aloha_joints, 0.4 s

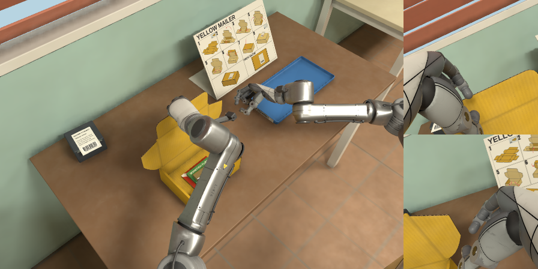R joints 59 65 -56 103 51 -36 105, 786 -219 970, 28 75 -59, 93 -36 -1, 10, tips 16 32 123, 18 69 124, 7 47 80, -11 43 72. L joints 77 33 -44 94 34 -77 66, 798 24 1103, 38 -26 -89, -92 1 -39, 10, tips 17 -32 122, 18 -70 124, 7 -47 80, -11 -43 71. Torso joints 585. Base. Camera 263 456 1901, 44 -42 -79, -69 -73 0
[1.342, 0.578, -0.764, 1.637, 0.594, -1.352, 1.158, 0.10, 0.017, -0.032, 0.122, 0.018, -0.070, 0.124, 0.007, -0.047, 0.080, -0.011, -0.043, 0.071, 1.038, 1.140, -0.979, 1.791, 0.882, -0.631, 1.840, 0.10, 0.016, 0.032, 0.123, 0.018, 0.069, 0.124, 0.007, 0.047, 0.080, -0.011, 0.043, 0.072, 0.585, 0.000, 0.000, 0.000]

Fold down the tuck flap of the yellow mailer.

[1.393, 0.518, -0.781, 1.434, 0.590, -1.231, 1.093, 0.10, 0.017, -0.032, 0.122, 0.018, -0.070, 0.124, 0.007, -0.047, 0.080, -0.011, -0.043, 0.071, 1.104, 1.021, -1.022, 1.590, 0.927, -0.595, 1.778, 0.10, 0.017, 0.032, 0.123, 0.018, 0.069, 0.124, 0.006, 0.047, 0.080, -0.011, 0.043, 0.072, 0.586, 0.000, 0.000, 0.000]
